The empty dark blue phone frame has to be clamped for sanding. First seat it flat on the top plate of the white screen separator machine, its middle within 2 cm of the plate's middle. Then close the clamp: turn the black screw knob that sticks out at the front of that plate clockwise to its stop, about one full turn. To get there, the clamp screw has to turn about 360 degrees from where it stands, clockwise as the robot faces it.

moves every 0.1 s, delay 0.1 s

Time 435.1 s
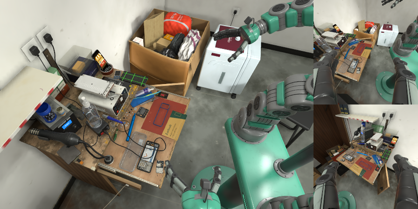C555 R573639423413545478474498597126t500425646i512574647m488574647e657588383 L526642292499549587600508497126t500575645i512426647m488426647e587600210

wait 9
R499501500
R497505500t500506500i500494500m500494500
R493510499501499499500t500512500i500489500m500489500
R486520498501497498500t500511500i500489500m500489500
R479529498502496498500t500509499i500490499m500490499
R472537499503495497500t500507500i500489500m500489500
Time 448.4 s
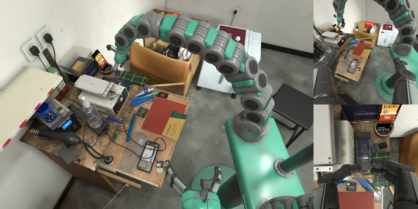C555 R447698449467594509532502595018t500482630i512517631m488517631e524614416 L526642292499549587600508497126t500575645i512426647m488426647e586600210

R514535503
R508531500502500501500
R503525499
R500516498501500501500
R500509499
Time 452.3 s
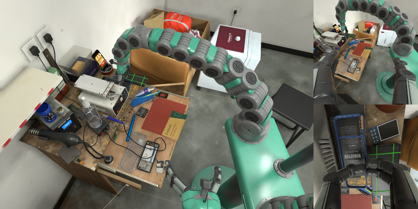C555 R449724452490599502534501594000t500492629i512507630m488507631e512635426 L526642292499549587600508497126t500575645i512426647m488426647e587600211

R501479499502500507500
R501483499502500505500
R500485500502500504500
R501492500
R501498500500500501500
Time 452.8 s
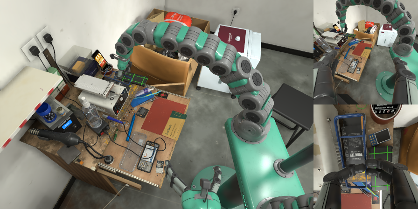C555 R449714451479598506534501594000t500492629i512507630m488507631e517625422 L526642292499549587600508497126t500575645i512426647m488426647e587600211

hold
hold
R499497500
R499493500500500501500
R499487500501500502500
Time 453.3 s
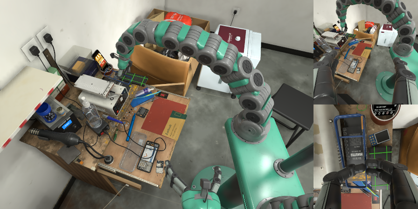C555 R449713451478597506534501594000t500492629i512507630m488507631e518624421 L526642292499549587600508497126t500575645i512426647m488426647e587600210

R499482499501500503500
R497475497501500504500
R495470495501500505500
R492468492502500505500
R488470489502500505500
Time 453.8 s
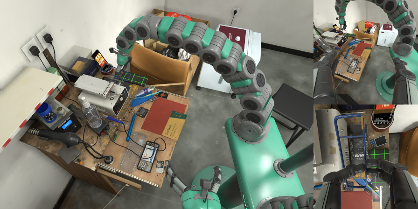C555 R448702450472596508534502594000t500492629i512507630m488507631e522617419 L526642292499549587600508497126t500575645i512426647m488426647e587600211

R483475485501500505500
R480481483500500504500
R478487480
R476493478499500501500
R474497477e484516495
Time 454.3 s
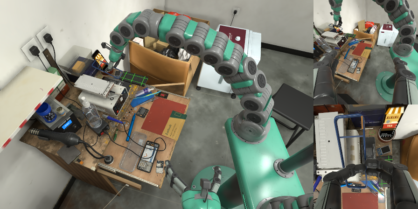C555 R439690442466594510534503594000t500492629i512507630m488507631e520614413 L526642292499549587600508497126t500575645i512426647m488426647e587600211

R475501478499500500500
R476504478499499499500
R477504481499499499500
R483505485499500499500
R486505488499500499500 L500500500
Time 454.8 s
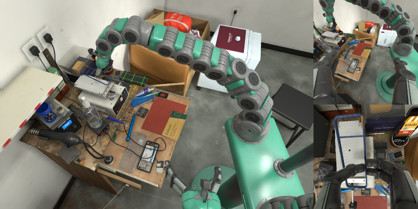C555 R425690430467594508533503594000t500492629i512507630m488507631e510624411 L526642292499549587600508497126t500575645i512426647m488426647e587600210

R491503492
R494504496499500500500
hold
hold
hold
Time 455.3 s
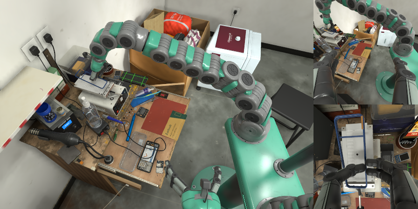C555 R421691426468595507533504594000t500492629i512507630m488507631e505631411 L526642292499549587600508497126t500575645i512426647m488426647e587600210

R499502500
R497505500499500499500
R496509500499499497500
R495512501498499496500e484527504
R496512501498500497500
